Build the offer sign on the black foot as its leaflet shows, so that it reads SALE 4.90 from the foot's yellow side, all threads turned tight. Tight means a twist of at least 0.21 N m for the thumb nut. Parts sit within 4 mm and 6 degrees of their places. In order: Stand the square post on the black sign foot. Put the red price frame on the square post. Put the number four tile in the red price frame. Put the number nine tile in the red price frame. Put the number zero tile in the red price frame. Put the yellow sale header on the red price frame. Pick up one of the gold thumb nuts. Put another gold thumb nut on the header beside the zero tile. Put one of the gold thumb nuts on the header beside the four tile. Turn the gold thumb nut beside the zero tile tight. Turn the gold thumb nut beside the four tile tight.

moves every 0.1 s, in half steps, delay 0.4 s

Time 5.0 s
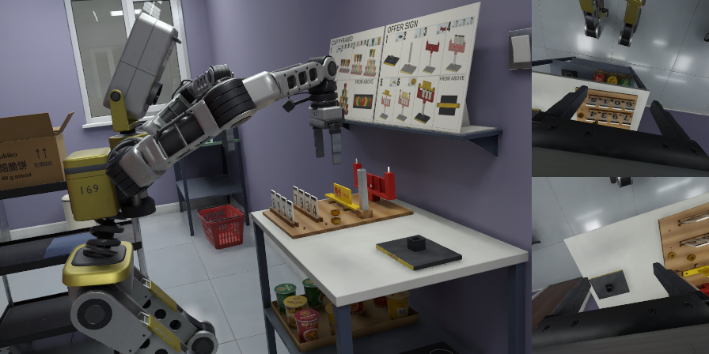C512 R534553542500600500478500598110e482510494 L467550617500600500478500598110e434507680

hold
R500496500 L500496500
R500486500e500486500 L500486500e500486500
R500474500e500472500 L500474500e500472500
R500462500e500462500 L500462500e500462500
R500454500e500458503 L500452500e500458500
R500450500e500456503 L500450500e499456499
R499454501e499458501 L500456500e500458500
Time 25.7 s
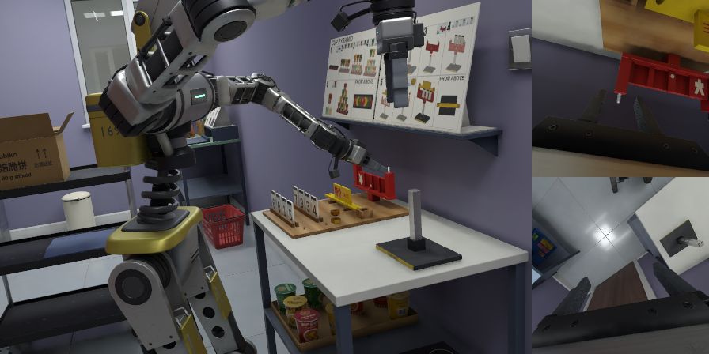C512 R554516451500600500516500599110e487473425 L582579618578557524470500596050e494508645

L533526510
L531524510
L519516507
L511508503
L504502502
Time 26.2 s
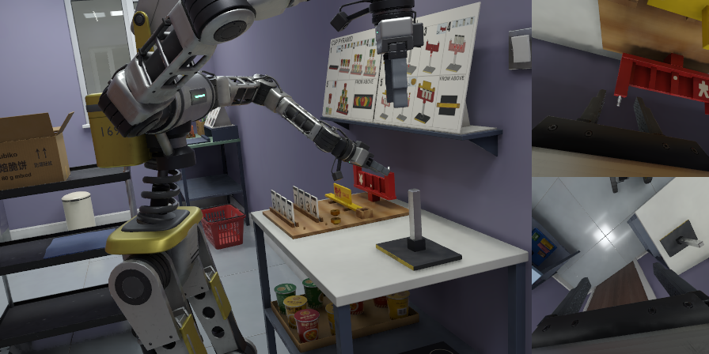C512 R554516451500600500516500599110e487473425 L585581619578557524470500596050e497509644

hold
L500500500500500500460
L500500500500500500460
L500500500500500500468
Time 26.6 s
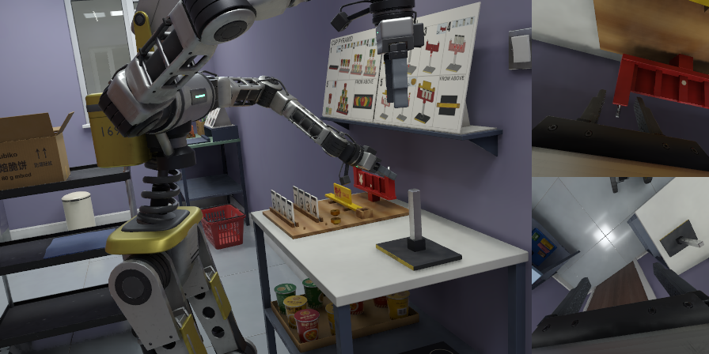C512 R554516451500600500516500599110e487473425 L590585620578557524470500596050e500511641

hold
hold
hold
hold
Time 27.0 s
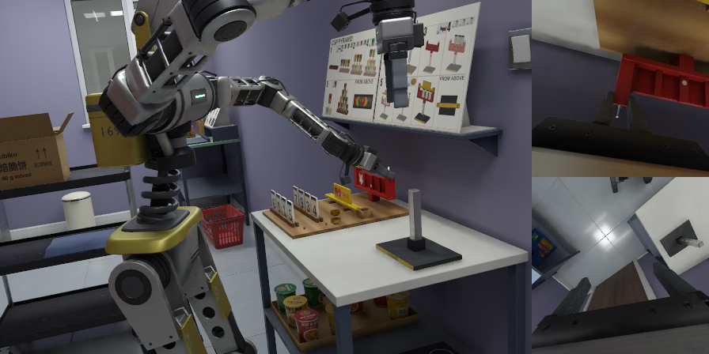C512 R554516451500600500516500599110e487473425 L590585620578557524470500596023e500511641

hold
L499502501
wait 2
L500482503
L499462501
L500446497
L496442490501500499500e488476511
L488434471
L479428449
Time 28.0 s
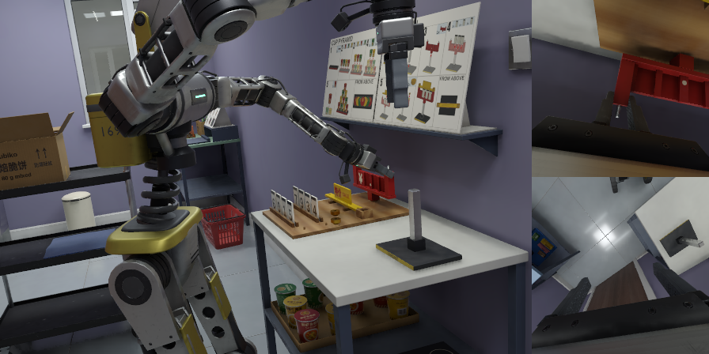C512 R554516451500600500516500599110e487473425 L590583621578558524470500595023e500510642

L473430430
L472436420
L473440412e528478480
L473442409e539472471
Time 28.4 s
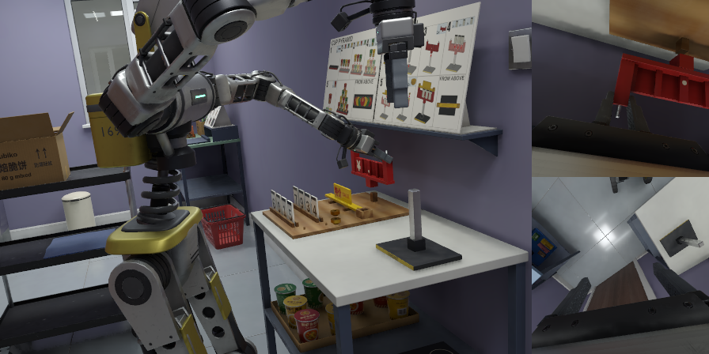C512 R554516451500600500516500599110e488473425 L588570616578557524470501595023e496506644

L476446406
L480452402
L483456400
L486458400e558472433
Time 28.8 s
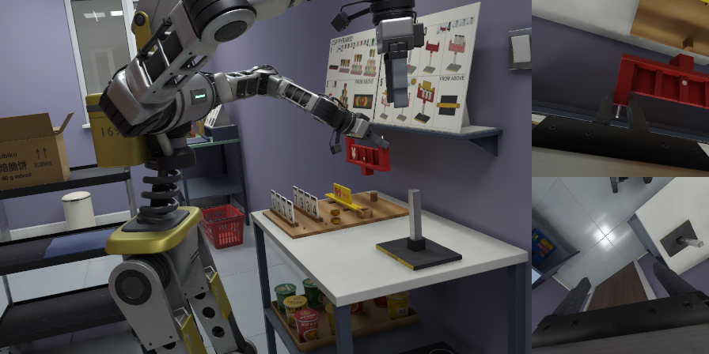C512 R554516452500600500516500599110e488473425 L582556599578557524470501595023e499502642

L490460399e557470423
L492462398e553474418
L496468396e549478408
L501472395e542482406
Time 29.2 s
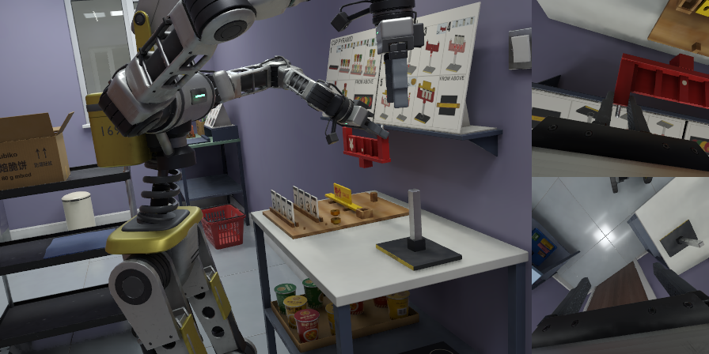C512 R554516451500600500516500599110e488473425 L577546578578557524470501595023e510497632

L505476394e535486404
L511480394e529492400
L516486395e522496398
L521492394e515502399
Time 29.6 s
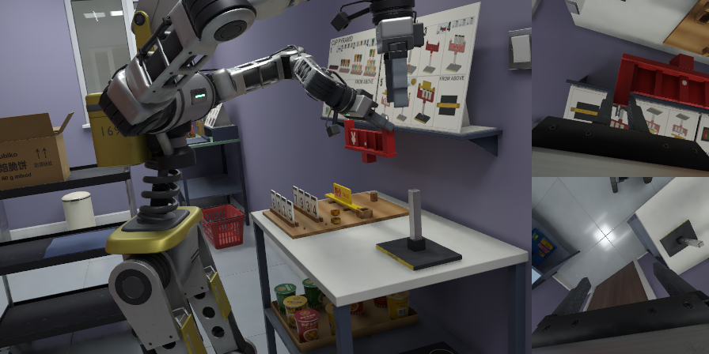C512 R554516451500600500516500599110e487473425 L576538555578557524470501595023e522491614

L527498395e507506400
L533506399
L540518406
L540530416
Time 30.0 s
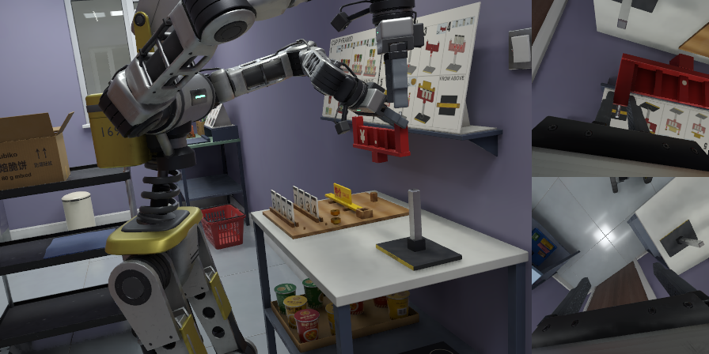C512 R554516451500600500516500599110e487473425 L578535535578557525470500595023e528489592

L532536442500504500500
L520536469
L512522489
L504508499503500500500
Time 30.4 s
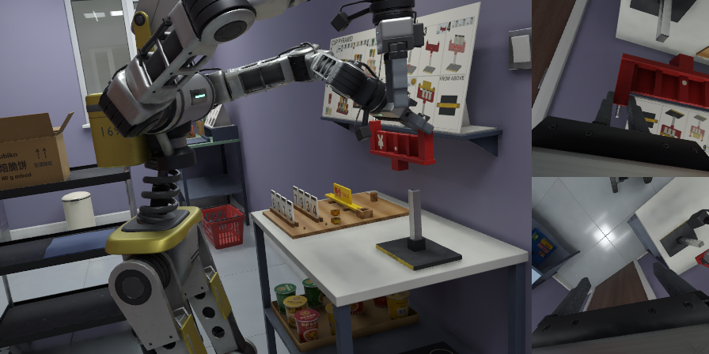C512 R554516451500600500516500599110e487473425 L586537511578557525470500595023e529493569

hold
hold
L501498501
hold
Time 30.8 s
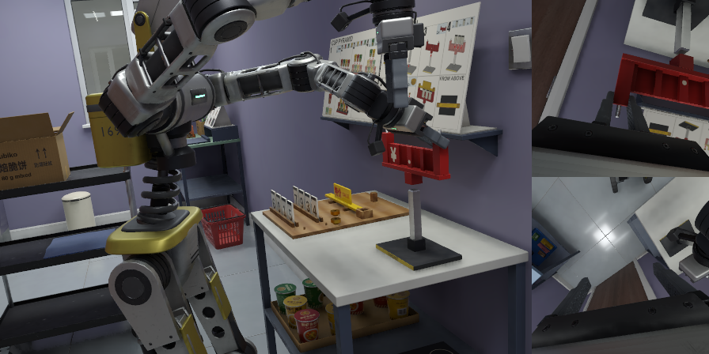C512 R554516451500600500516500599110e487473425 L590543504579558523471501596023e527499560

L500502500
L501510501
L501516501503498500500
L501514501e498504494
L499512501e499502499
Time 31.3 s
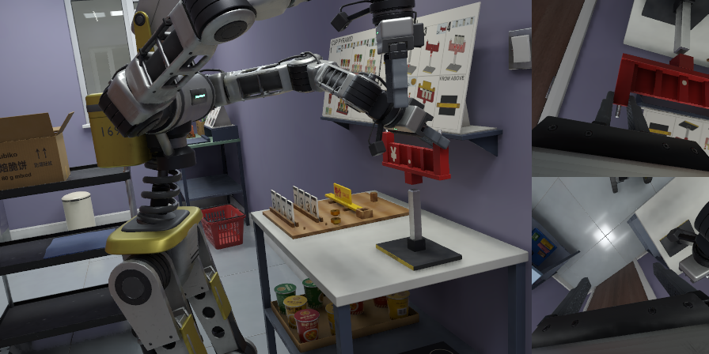C512 R554516451500600500516500599110e487473425 L590544504578558523471501596023e527499559

L499514501e499502501
L500518500
L499520499
L499522499503502500500
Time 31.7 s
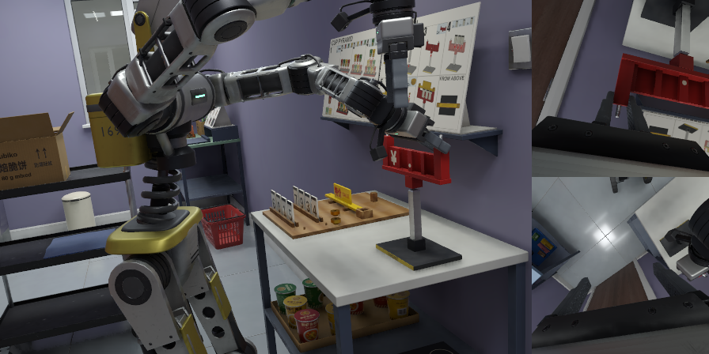C512 R554516451500600500516500599110e487473425 L591546504578557524470500595023e527501559

L499522499
L497520500
L497514500
L500506500
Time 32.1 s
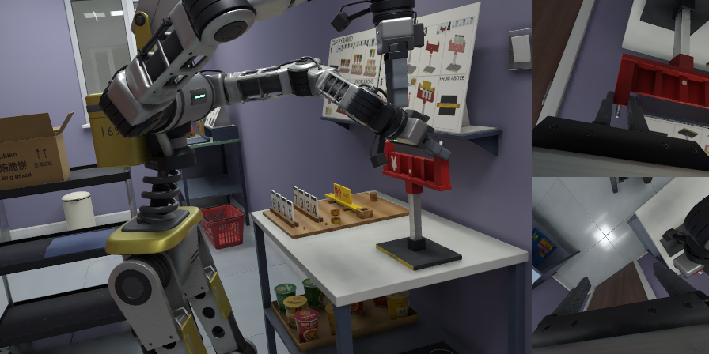C512 R554516451500600500516500599110e487473425 L591550504578557524470500595023e527502558

hold
L500500500
hold
hold
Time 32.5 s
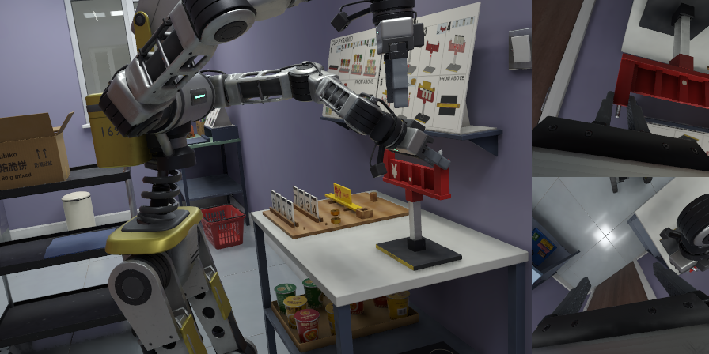C512 R554516451500600500516500599110e487473425 L590555504578557524471500596023e527505558

L500500500500500500521
hold
hold
hold
L493492498
